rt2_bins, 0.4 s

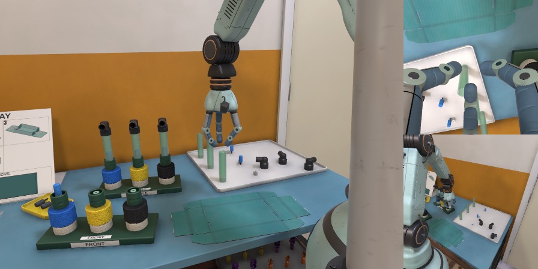R 407 39 183, 1 1 -100, 86 50 2, 27, tips 0 -22 146, 19 11 146, -19 11 146. Base. Camera -154 449 406, 82 -50 -28, -53 -85 -3

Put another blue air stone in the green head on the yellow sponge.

0 160 62 115 129 130 128 205 128 128 128 128 128 128 128 128 128 128 128 128
